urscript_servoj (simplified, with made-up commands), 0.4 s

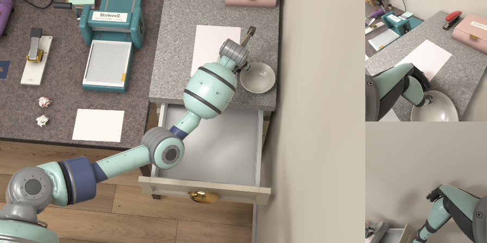R joints 62 40 -22 136 69 -84 100, 447 -74 475, 6 86 -51, 100 -8 -1, 96, tips 15 -12 123, 21 106 124, 4 106 125, -13 107 122. L joints 64 27 51 52 -48 -92 100, 524 744 181, 54 10 -83, 78 -42 46, 19, tips 16 -30 125, 24 -63 126, 6 -64 126, -10 -40 66. Torso joints 368. Camera 501 -22 1455, -10 40 -91, 99 11 -6
right: servoj([1.0735, 0.7067, -0.3890, 2.3683, 1.2053, -1.4591, 1.7397])
right: rq_move(0)
right: set_thumb([0.015, -0.012, 0.123])
right: set_index([0.021, 0.106, 0.124])
right: set_middle([0.004, 0.106, 0.125])
right: set_ring([-0.013, 0.107, 0.122])
left: servoj([1.1126, 0.4760, 0.8888, 0.8998, -0.8307, -1.6058, 1.7500])
left: rq_move(205)
left: set_thumb([0.016, -0.030, 0.125])
left: set_index([0.024, -0.063, 0.126])
left: set_middle([0.006, -0.064, 0.126])
left: set_ring([-0.010, -0.040, 0.066])
set_torso([0.368])

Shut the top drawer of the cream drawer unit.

left: servoj([0.9874, 0.3190, 0.7512, 1.2458, -0.9267, -1.7251, 1.5808])
left: rq_move(204)
left: set_thumb([0.015, -0.030, 0.125])
left: set_index([0.024, -0.064, 0.126])
